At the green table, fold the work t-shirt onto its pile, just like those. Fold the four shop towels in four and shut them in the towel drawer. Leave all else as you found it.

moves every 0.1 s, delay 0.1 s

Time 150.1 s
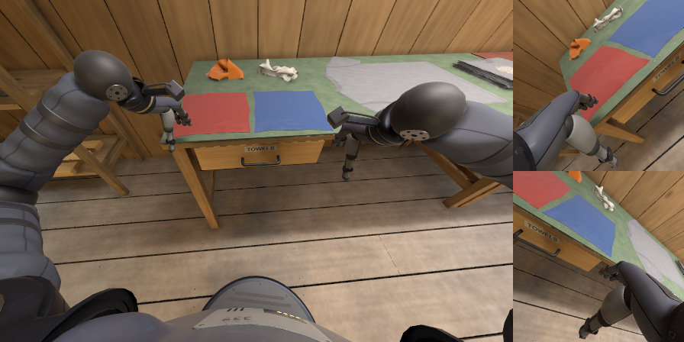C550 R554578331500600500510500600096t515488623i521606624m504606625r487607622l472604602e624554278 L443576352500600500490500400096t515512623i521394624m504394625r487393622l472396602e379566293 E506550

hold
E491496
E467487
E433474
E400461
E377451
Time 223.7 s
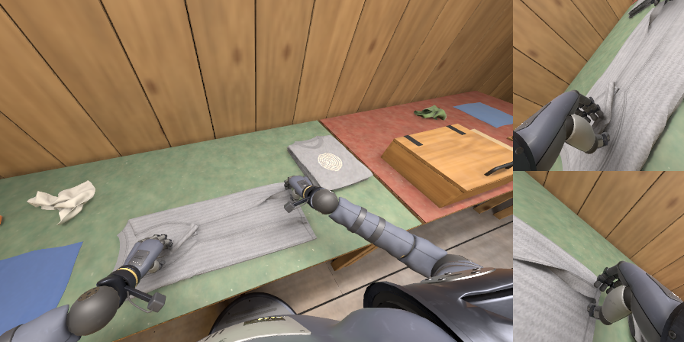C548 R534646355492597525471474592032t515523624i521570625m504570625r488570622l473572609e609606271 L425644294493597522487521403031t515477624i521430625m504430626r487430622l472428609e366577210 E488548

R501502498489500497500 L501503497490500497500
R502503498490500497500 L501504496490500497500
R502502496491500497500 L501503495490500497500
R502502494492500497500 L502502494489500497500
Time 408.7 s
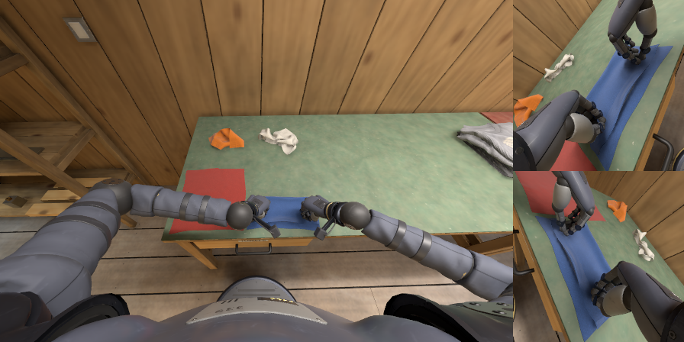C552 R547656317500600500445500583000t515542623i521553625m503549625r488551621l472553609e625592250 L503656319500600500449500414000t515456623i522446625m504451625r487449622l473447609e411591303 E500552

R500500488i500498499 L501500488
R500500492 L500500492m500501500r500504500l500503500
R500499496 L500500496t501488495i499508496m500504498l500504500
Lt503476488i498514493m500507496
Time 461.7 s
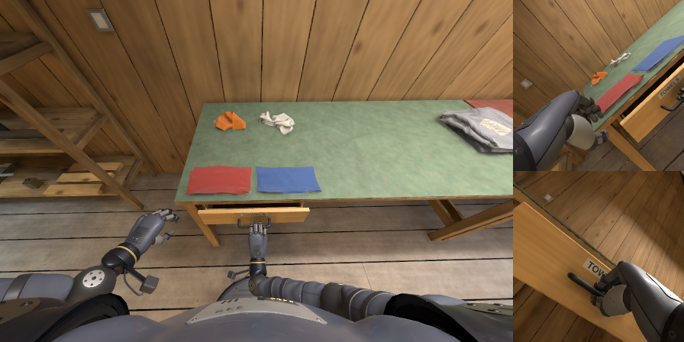C552 R495688321499547589497412546000t516540623i522553626m505550625r487556621l472555610e550630252 L431633301510591541479542412023t515472624i521434625m504434625r487434622l472432609e360552239 E500552

R500500482
R500500484498500501500
hold
hold
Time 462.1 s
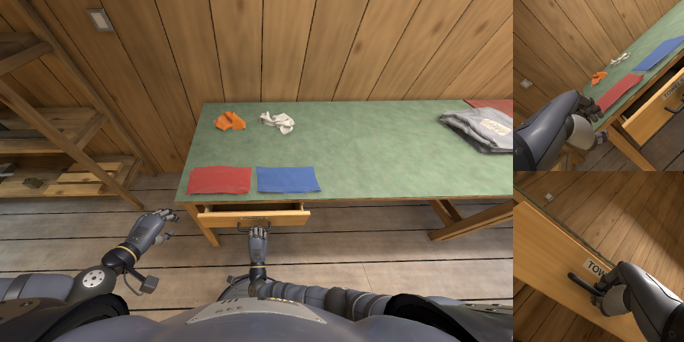C552 R495688318499548588498412548000t516540624i522553626m505550625r487556621l472555610e552631249 L431633301510591541479542412023t515472624i521434625m504434625r487434622l472432609e360552239 E500552

hold
R500500486
R500500480498500501500
R500500473497500501500
R501500469496500502500
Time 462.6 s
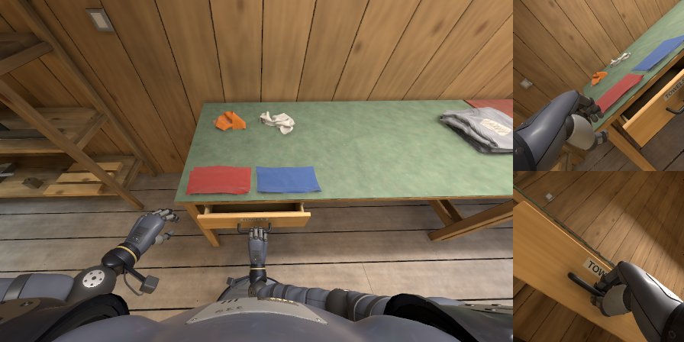C552 R495688315499550587498413549000t516540624i522553626m505550625r487556621l472555610e554631246 L431633301510591541479542412023t515472624i521434625m504434625r487434622l472432609e360552239 E500552

R501500467496499502500
R501500467496499501500
R501500467496500501500
R501500467496500501500
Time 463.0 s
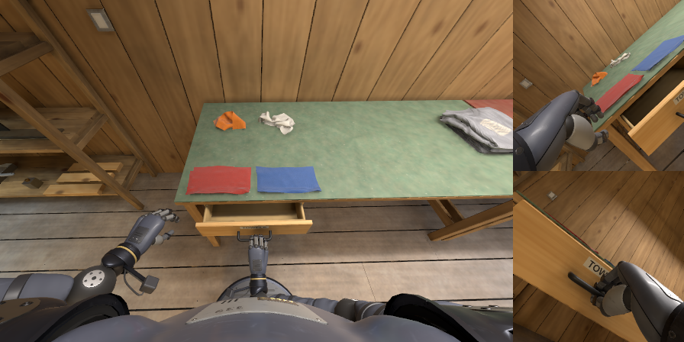C552 R496688306499553585498415553000t516540624i522553626m505550625r487556621l472555610e557632243 L431633301510591541479542412023t515472624i521434625m504434625r487434622l472432609e360552239 E500552

R501500467495500501500
R501500467495500501500
R501500467495500501500
R501500467495499502500
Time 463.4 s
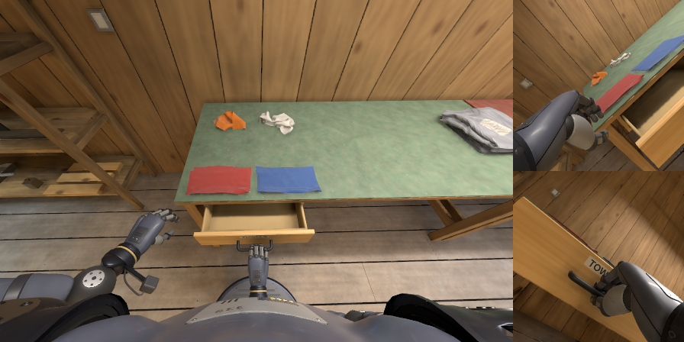C552 R496688295500559581497419558000t516540624i522553626m505550625r487556621l472555610e561632235 L431633301510591541479542412023t515472624i521434625m504434625r487434622l472432609e360552239 E500552

R501500467495499502500
R501500467495500501500
R501500467495500501500
R501500467495499502500
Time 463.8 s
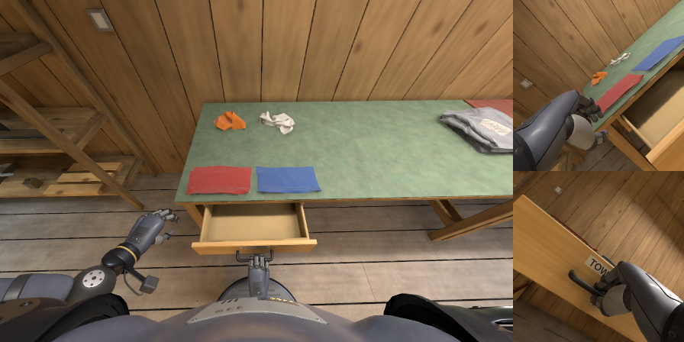C552 R496688287500563578497422563000t516540624i522553626m505550625r487556621l472555610e563631231 L431633301510591541479542412023t515472624i521434625m504434625r487434622l472432609e360552239 E500552

R501500467494499502500
R501500468494500501500
R501500470495500501500
R501500472495499502500
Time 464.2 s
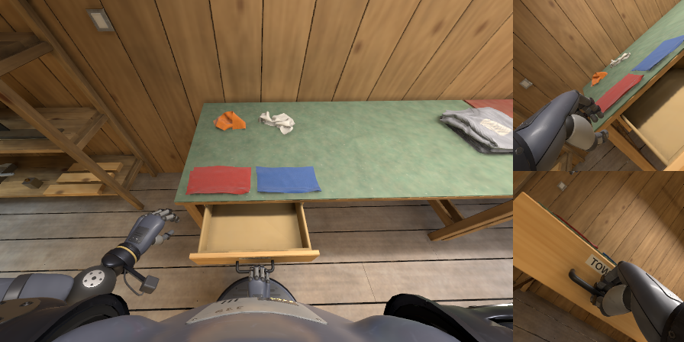C552 R496688276500568573497427568000t516540624i522553626m505550625r487556621l472555610e565630225 L431633301510591541479542412023t515472624i521434625m504434625r487434622l472432609e360552239 E500552

R500500477496499502500
R500500481497500502500
hold
hold
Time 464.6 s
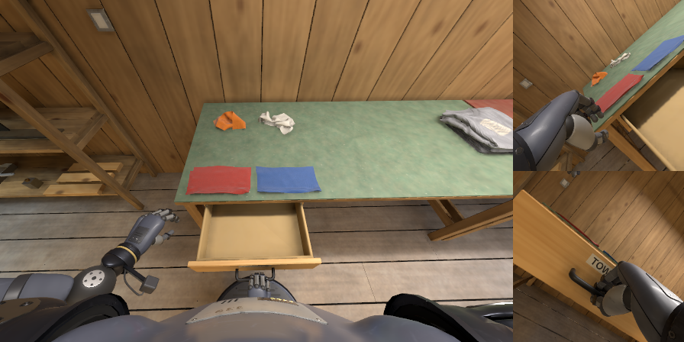C552 R496688271500571570497430571000t516540624i522553626m505550625r487556621l472555610e566630222 L431633301510591541479542412023t515472624i521434625m504434625r487434622l472432609e360552239 E500552

hold
R500500493498499502500t502523490i498485494m500494497r500497499l500497499
R500500495497499502500t501508497i499495498m500498499r500499500l500499500
R500500496t500499500i500501500m500501500r500501500l500501500
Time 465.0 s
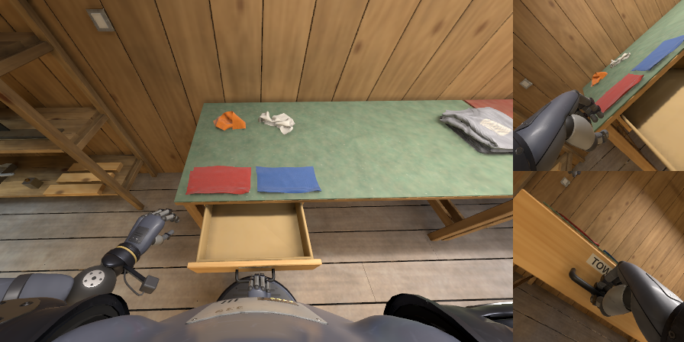C552 R496688271500572569497431572000t516540624i521553626m505550625r487556621l472555610e566630222 L431633301510591541479542412023t515472624i521434625m504434625r487434622l472432609e360552239 E500552

Rt500498500i500502500m500502500r500502500l500502500
Rt500497500i500503500m500503500r500504500l500502500
Rt500496500i500503500m500503499r500504499l500505500
Rt500488500i500512499m500514499r500508500l499513499
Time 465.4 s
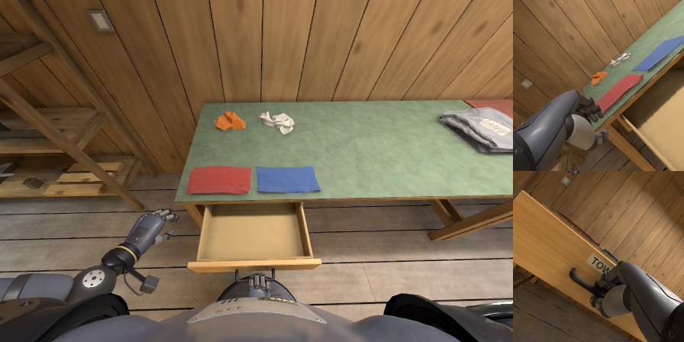C552 R496689270499573568497432573005t516536624i521558627m505555626r487561622l472559610e567629223 L431633302510591541479542412023t515472624i521434625m504434625r487434622l472432609e360552240 E500552

Rt499490500i500512498m500514498r501512499l500511499
Rm500513498r500509500l501508499
Ri500503500m500504500r500502500l501502500
Ri500499501m500500501
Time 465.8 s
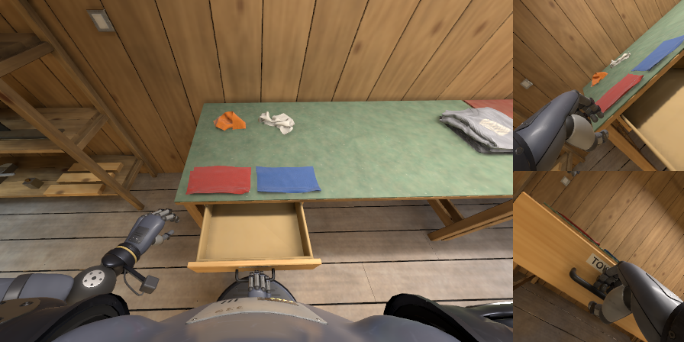C551 R496689270499573568498432573027t515527624i521569625m505569624r488571621l473570609e567629223 L431633302510591541479542412023t515472624i521434625m504434625r487434622l472432609e360552240 E500552

Rm500498501r500497500
R500499499498500500500t500500501
R500497498495500500500 L501500501
R501493496490500500500e512498499 L502500502499501500500
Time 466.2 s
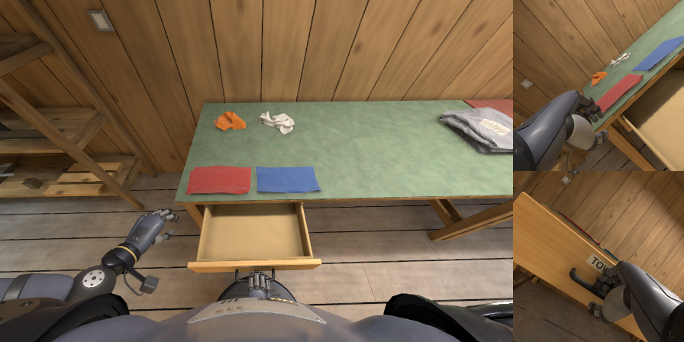C552 R496688270499574567498433574026t515526624i521567626m505568625r487568621l473570609e567629222 L431633302510591541479542412023t515472624i521434625m504434625r487434622l472432609e360552240 E500552

R501489495487500500500 L503500502498502501500
R500486494485500500500 L503499502498502501500
R500483494484500499500 L503499502499503500500
R501477496485498499500 L504500503498503500500
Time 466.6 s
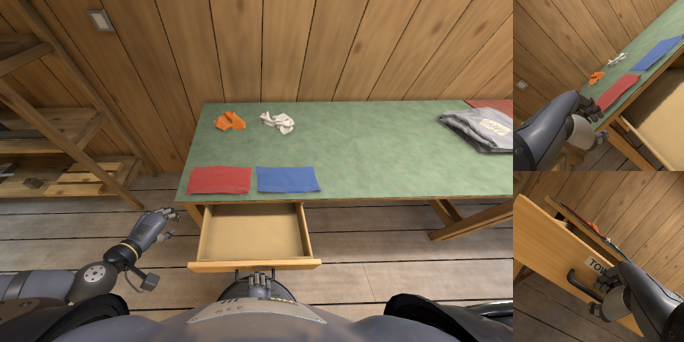C552 R496684267499586551498449586026t515526625i521567626m505568625r487568621l473570609e573628221 L433633302511592539476540412023t515472624i521434625m504434625r487434622l472432609e360552240 E500552

R503470500486496499500 L506500504498504501500
R506467503488492499500 L509500506498505501500
R509467505491488500500e529492510 L510500507498506501500
R511470507494486499500e531491516 L511500508498506500500
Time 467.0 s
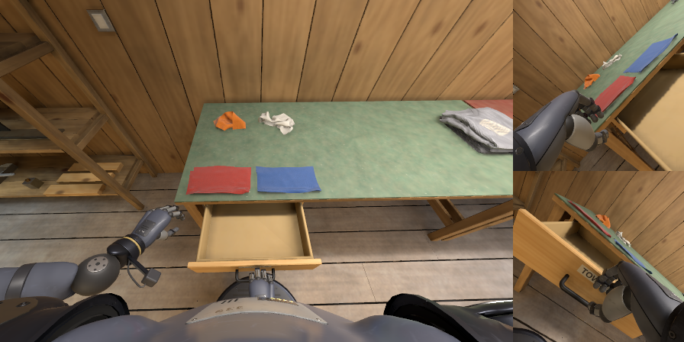C551 R499670267496595532487468594026t515526625i521567626m505568625r487568621l473570609e585624221 L436633305512593535469537412023t515472624i521434625m504434625r487434622l472432609e360553241 E500552

R511474508495485499500e530490518 L512499509499506500500
R509481507497488499500 L510499507499505501500
hold
hold
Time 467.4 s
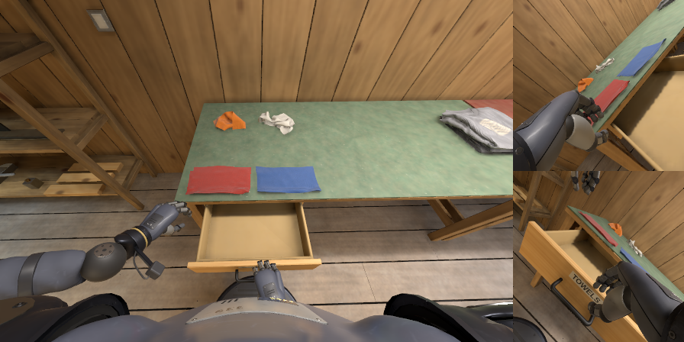C552 R502662269493596526471473592026t515526625i521567626m505568625r487568621l473570609e593621225 L440633307514594533463535414023t515472624i521434625m504434625r487434622l472432609e360556242 E500552

hold
R500500500
hold
hold
